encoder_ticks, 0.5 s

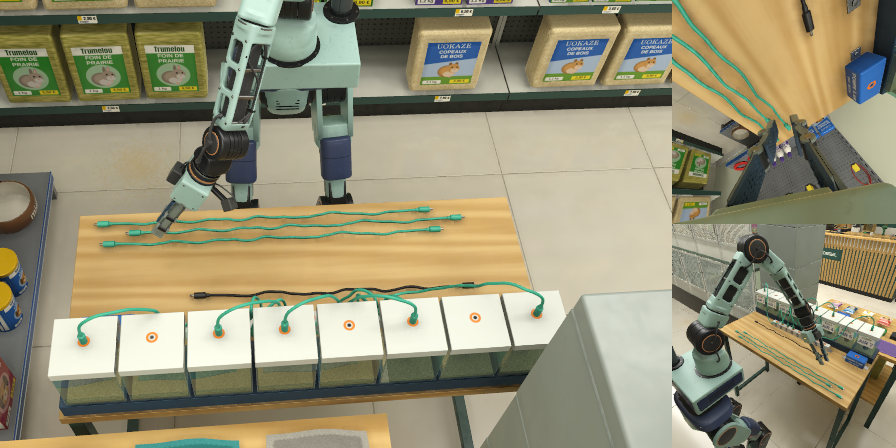R joints 7 35 -14 114 -50 27 -47, 462 -288 908, 5 -52 -86, 95 -24 20, 24. Torso joints 374. Camera 1407 -89 2280, -56 10 -82, 9 99 6
2131,2445,1888,3349,1483,2359,1518,24,374

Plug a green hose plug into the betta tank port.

2032,2571,1758,3346,1277,2327,1594,24,374
